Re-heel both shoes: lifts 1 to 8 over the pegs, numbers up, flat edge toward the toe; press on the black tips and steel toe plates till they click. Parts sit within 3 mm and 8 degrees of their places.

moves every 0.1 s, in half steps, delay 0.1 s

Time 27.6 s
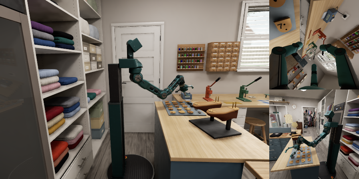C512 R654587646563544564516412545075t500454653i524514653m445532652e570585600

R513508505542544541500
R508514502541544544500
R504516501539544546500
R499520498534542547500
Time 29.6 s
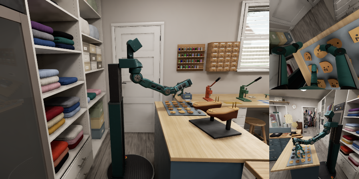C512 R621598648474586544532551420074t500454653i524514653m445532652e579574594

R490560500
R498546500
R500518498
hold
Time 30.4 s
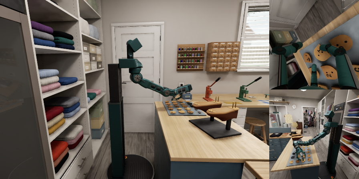C512 R618610648467583545526554420074t500454653i524514653m445532652e578577593

R500530500
R500514500
R500506500500502500500
R500502500i502501500
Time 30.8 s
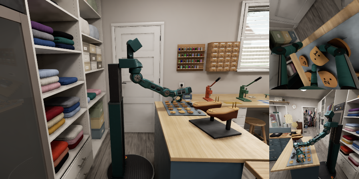C512 R618615648467583545526554420073t500454653i522513652m445532652e577578593

Ri504502500
Ri505503500
Ri507504501
Ri504503502m505497500
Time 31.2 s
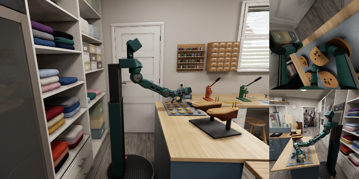C512 R618616648467583545526554420073t500454653i522513652m445532652e577578593

Ri492496501m506496500
hold
hold
Ri495497500m503498500
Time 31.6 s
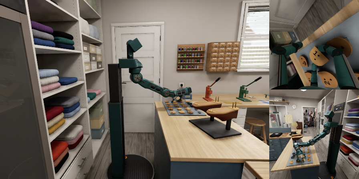C512 R618616648467583545525554420068t500454653i519511653m450529652e577578593

Rm505497500
Ri495497500m507496500
Rm509495501
Ri494496500m511494501
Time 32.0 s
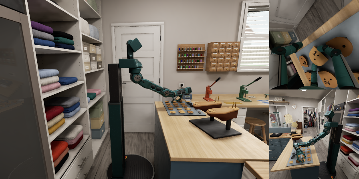C512 R618616648467583545525554420066t500454653i517510655m450529652e577578593

Rm512493500
hold
hold
hold
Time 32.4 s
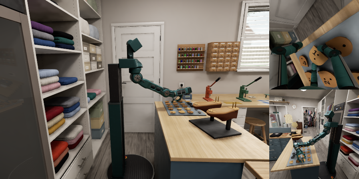C512 R618615648467583546525554420065t500454653i517510656m451528653e577578593

R504474491500496500500
R512444476500492498500
R533428456504492493500
R550428446509494488500
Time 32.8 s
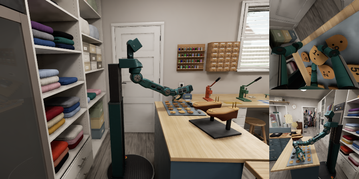C512 R620608645467583545529554421065t500454653i518510657m451528653e579575592

R556418462516494477500
R559416485518494467500
R562448500507490450500
R566486499494486437500
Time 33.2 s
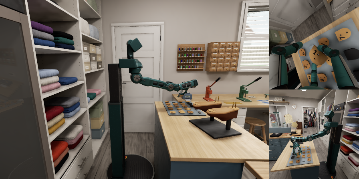C512 R632592638481583552543555428065t500454653i518510657m451528653e585561587

R570522479480482434500
R576536454470482436500
R577526434465482440500
R575506425464482444500
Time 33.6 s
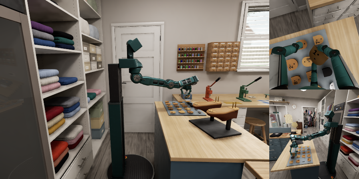C512 R648597632516591538570516430065t500454653i518510657m451528653e586556588

R570496428461476448500
R562498436454468450500
R552498442451462456500
R544500444449460462500
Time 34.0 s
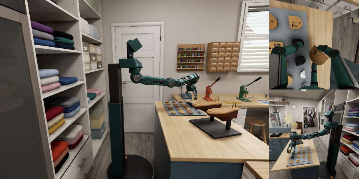C512 R663596616545588517580469448065t500454653i518510657m451528653e587553588

R535500447448458469500
R529502445444454477500
R520504441442452485500
R511508437440452492500
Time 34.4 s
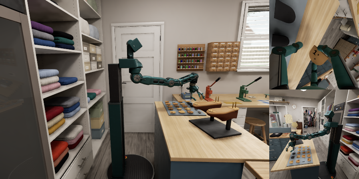C512 R671596604559580502580441492065t500454653i518510657m451528653e587552590

R501514426440454502500
R495518415440458509500
R490510403443462516500
R488496401444464520500
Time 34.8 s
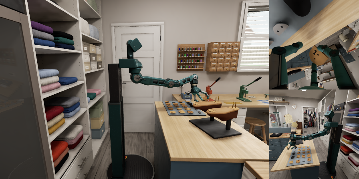C512 R671599588559580488576450542065t500454653i518510657m451528653e586555591

R484474408443466526500
R480458419442466530500
R472452428440470535500
R461456429441476542500
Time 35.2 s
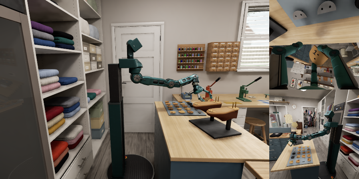C512 R667593568549582469566489574065t500454653i518510657m451528653e587555589

R453456430444484547500
R446452432445488551500
R444438450452490557500
R446426469464488559500
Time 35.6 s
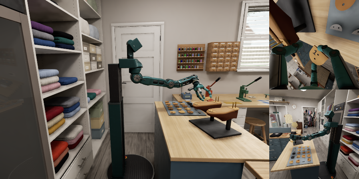C512 R656583553526577442551540576065t500454653i518510657m451528653e586555590

R469434474492482554500
R496458466516474547500
R535466445518462529500
R562470428509452512500
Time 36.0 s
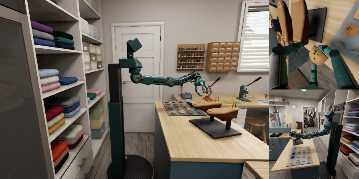C512 R651572548507580440525557579065t500454653i518510657m451528653e587551588

R563468414503448503500
R550466409500448498500
R537468412499454498500
R528476424499464498500
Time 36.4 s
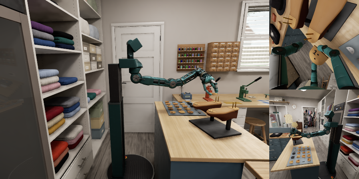C512 R664564529524583450488554584065t500454653i518510657m451528653e588552576

R515486454499480498500
R506496483
hold
hold
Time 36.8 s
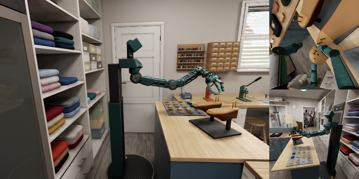C512 R667562521530583453478554581065t500454653i518510657m451528653e587554568

R500500502500500498500
hold
R492502490500504500500
R480504473497508503500
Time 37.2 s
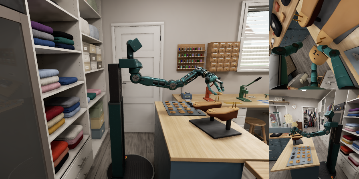C512 R667562521531582453479554581065t500454653i518510657m451528653e587555568

R470504460495512505500
R467504455495512505500
R475506465497510503500
R488508483
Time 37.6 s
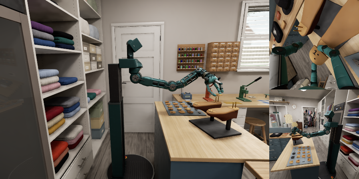C512 R661563513525582448484556581065t500454653i518510657m451528653e586557566

R497508497
R500508502
R500510502
R500512500
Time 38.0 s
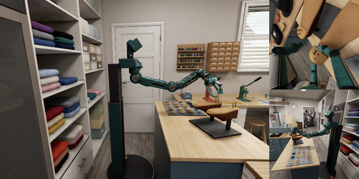C512 R660565512523582448485556581065t500454653i518510657m451528653e586558565

R500510500
hold
hold
hold
R500514500
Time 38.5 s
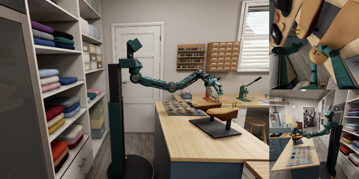C512 R660566512523582448485556581065t500454653i518510657m451528653e585560565

R500528500
R500536500
R502534500
R500526500
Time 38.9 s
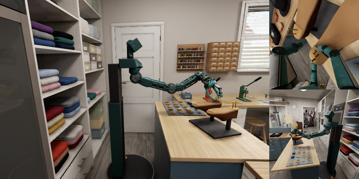C512 R660572512523582448485556581065t500454653i518510657m451528653e585562565

R500516500
R500506500
hold
Rm500500499
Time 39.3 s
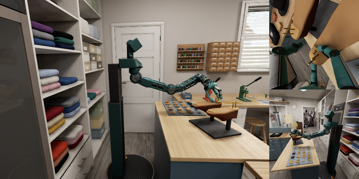C512 R660575512523582447485556581065t500454653i518510657m451528653e584564565

hold
Rt500511500i505503500m495503499
Rt500519500i509505501m493504500
Ri511506501m493504501
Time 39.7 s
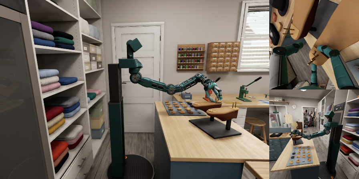C512 R660575512523582448485556581064t500459653i518510656m448530652e584565565

Ri513508502m497502501
Ri513508502m501499501
Ri512507503m503498500
Ri508504503m503498500
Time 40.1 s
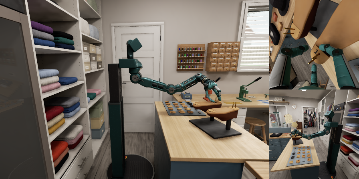C512 R660574512524582447485557581063t500473652i523514656m444532653e584564565

Ri502501503
Ri498499502
Ri496498501
Ri495497501
Ri496498500
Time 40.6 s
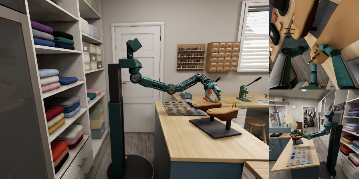C512 R659574512523582447485557581059t500473652i521512658m446531653e584564565

Ri499499499
Ri503502498
R500498500i508505499
R500468500i508505499
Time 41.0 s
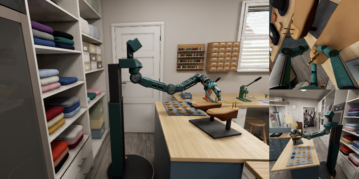C512 R660575512523582448485556581056t500473652i517510657m446531653e584565565

R499440506i507504500
R488442534500498500500i501501499
R474470566499496504500i499499498m499500500
R467506589499496506500
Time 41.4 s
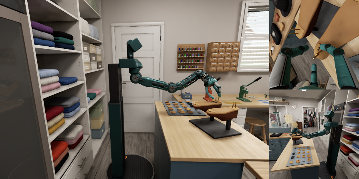C512 R659567513523582448485556581062t500473652i525514656m446531653e585561566

R465530599499496506500i499500498
R464540603499496506500i500500498
R464540603499494506500
R462540602498494508500
